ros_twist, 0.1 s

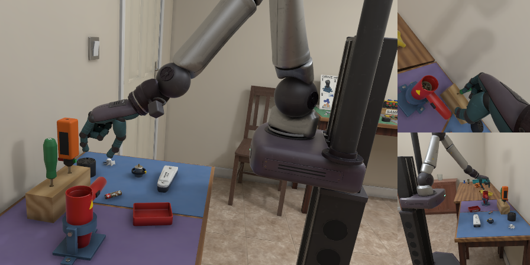R 483 309 199, 29 -4 -96, 87 43 25, 24, tips 15 20 125, 15 74 125, 6 43 74, -10 40 66, -21 39 60. Base. Camera 96 907 463, 24 -93 -29, -96 -27 9

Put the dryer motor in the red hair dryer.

twist: {linear: {x: 0.019, y: -0.142, z: -0.031}, angular: {x: -0.79, y: -0.08, z: 0.68}}
gripper: {position: 0.024}
thumb: {thumb_x: 0.000, thumb_y: 0.000, thumb_z: 0.000}
index: {index_x: 0.000, index_y: 0.000, index_z: 0.000}
middle: {middle_x: 0.000, middle_y: 0.000, middle_z: 0.000}
ring: {ring_x: 0.000, ring_y: 0.000, ring_z: 0.000}
little: {little_x: 0.000, little_y: 0.000, little_z: 0.000}
cmd_vel: {linear: {x: 0.000, y: 0.000}, angular: {z: 0.00}}
